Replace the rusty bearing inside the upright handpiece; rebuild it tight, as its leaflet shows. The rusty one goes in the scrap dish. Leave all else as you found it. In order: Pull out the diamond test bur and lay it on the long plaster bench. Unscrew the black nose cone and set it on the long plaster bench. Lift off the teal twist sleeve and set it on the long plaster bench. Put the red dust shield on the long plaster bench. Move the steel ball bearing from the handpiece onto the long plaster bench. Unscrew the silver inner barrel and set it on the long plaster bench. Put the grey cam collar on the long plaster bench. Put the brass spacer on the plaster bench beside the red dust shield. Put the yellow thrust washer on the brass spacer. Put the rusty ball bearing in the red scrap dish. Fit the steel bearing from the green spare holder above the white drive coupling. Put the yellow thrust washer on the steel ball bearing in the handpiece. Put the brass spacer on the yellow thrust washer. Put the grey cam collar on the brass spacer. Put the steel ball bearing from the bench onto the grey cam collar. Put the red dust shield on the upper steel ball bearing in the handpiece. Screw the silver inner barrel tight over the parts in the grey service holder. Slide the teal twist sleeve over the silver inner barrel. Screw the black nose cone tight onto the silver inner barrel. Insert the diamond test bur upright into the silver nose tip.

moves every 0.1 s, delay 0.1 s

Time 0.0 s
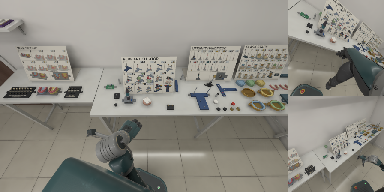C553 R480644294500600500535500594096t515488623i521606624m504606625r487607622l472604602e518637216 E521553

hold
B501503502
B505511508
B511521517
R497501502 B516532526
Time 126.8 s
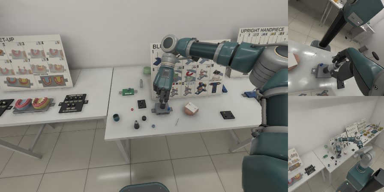C549 R523603335498600495453495412028t516525624i524568625m506567625r490542557l478541552e589544302 E494549

R500499498501554500500m501501500r500499504
R500499498501555500500r500501504l500500503e539498461
R500499498501554501500r500500502l500500502
R499499498501550501500r500500502l500500502e527493464
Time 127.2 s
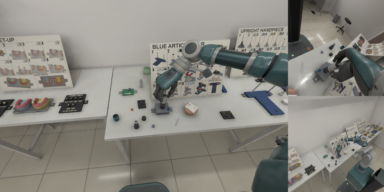C549 R523603335497600498407496464029t515524624i524569625m506569625r490541563l479540557e601543291 E494549

R499499498501545500500
R499499499501540500500r500499501
R499500499501536500500r500499501
R498500498500533500500
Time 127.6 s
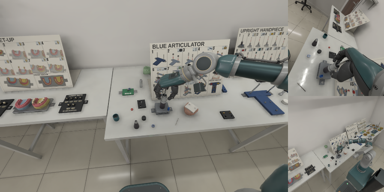C549 R523603335496600501405496530029t515524624i524569625m507569625r490541565l478540559e610540279 E494549

R498499497500532500500r500500501e503499494
R498499498500533500500e504509498
R499500499501535500500
R499499500501536500500
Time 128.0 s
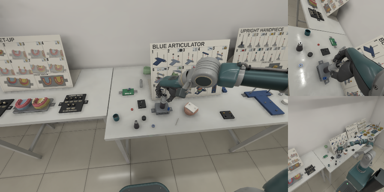C549 R523603335497600503430496571029t515524624i524569625m507569625r490540566l478540559e611539276 E494549

R498498500501539500500
R498499500501543500500e478488528
R498500500500547500500
R498499500500551500500e456484542
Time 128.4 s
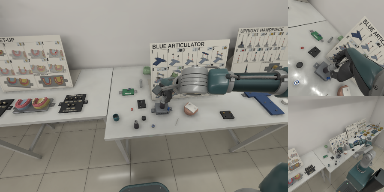C549 R523603335499600505489495599029t515524624i524569625m507569625r490540566l478540559e602536288 E494549

R498499500500554499500
R499499499500555499500e447491539
R499500499499555499500t500504500i500497500m500497500
R499500498499554499500t500503500i500499500m500499500e452488524
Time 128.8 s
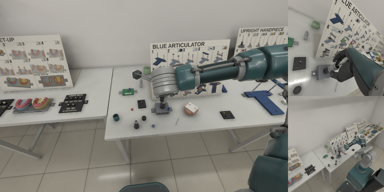C549 R523603335502600505555495584029t515524624i524569625m507569625r490540566l478540559e586532301 E494549

R499500498499550499500t500500501i500501500e454477515
R499499499499542499500t500503500i500496500m500496500e462475507
R499499499499530499500t500504500i500496500e476484503
R499499499500514500500t500506500
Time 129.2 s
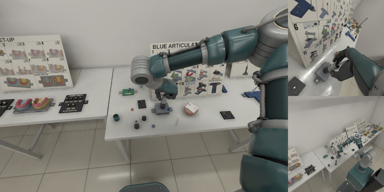C549 R523603335505600502596495527026t515526625i524568625m507567625r490540566l478540559e569525308 E494549

R500499499500504500500i500496500m500496500
Rt500499500i500496500m499500500
R499500499m500501500
Rt500505499i499500500m500499500
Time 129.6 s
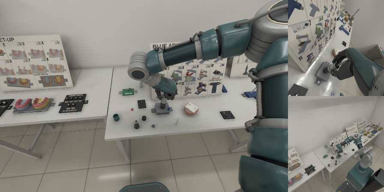C549 R523603335505600501599495514019t515528625i524562625m506563625r490540566l478540559e566523308 E494549

Rt501512497i499498499m500495499r500500499l501500499
R499500499500495500500t501514497i499496499m500494498r500500497l501500497
R499500499500484500500t501513497i499494499m500494498
R500500499500471500500t501513496i499494498r500500497
R500500498500458500500i499494498m499494498r500500497l500500498e524494487
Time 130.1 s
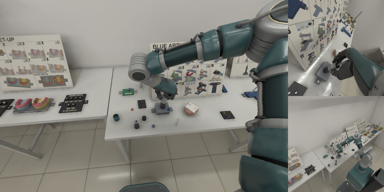C549 R523603335505600501597495524017t515531625i524563625m506563625r490540564l479540557e567523308 E494549

R500500499500450500500t500515496i499494498l500500498
R500499499500446500500t500516495i499493498m500493497r500500497l500501498e544499475
R500499499500446500500t500518495i499492498m500492497r500500497l500501498e553512471
R500500499501446500500l500501498
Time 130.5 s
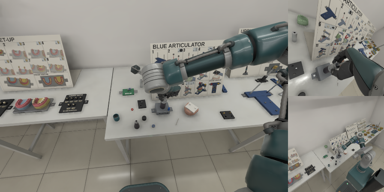C549 R523603335503600503559495581016t516531625i523562625m506562625r490540561l479540554e581521300 E494549

R500500499501447500500r500501497l500501498
R500500499500449500500t500518494l500501498
R500500499500452500500
R500500499500458501500
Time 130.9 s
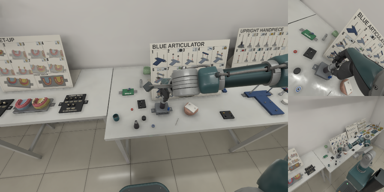C549 R523603335501600504485496599015t516531625i524562625m506562625r490541557l478541552e602530286 E494549

R500500499500464501500t499517494i499492497r499501499e516507479
R500500500500467501500
R500500500500468501500e507510493
R500500500500469501500e507521498
